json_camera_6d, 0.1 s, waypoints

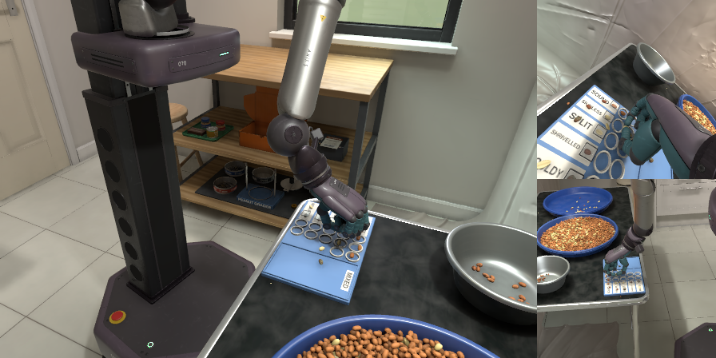R 149 112 726, 1 86 50, 93 17 -32, 0, tips 18 36 106, 19 54 107, 7 44 69, -10 41 61, -22 40 56. Base. Camera 486, 1 -86 -51
{"arm": {"position": [0.149, 0.112, 0.726], "rotation": [0.360, -0.474, 0.804, 0.933, 0.171, -0.317], "gripper": 0.000, "thumb": [0.018, 0.036, 0.106], "index": [0.019, 0.054, 0.107], "middle": [0.007, 0.044, 0.069], "ring": [-0.010, 0.041, 0.061], "little": [-0.022, 0.040, 0.056]}, "base": [0.000, 0.000, 0.000]}

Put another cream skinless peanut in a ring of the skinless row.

{"arm": {"position": [0.156, 0.113, 0.739], "rotation": [0.398, -0.465, 0.791, 0.918, 0.191, -0.349], "gripper": 0.000, "thumb": [0.018, 0.037, 0.105], "index": [0.019, 0.053, 0.106], "middle": [0.007, 0.044, 0.069], "ring": [-0.010, 0.041, 0.061], "little": [-0.021, 0.040, 0.056]}, "base": [-0.001, 0.000, 0.000]}
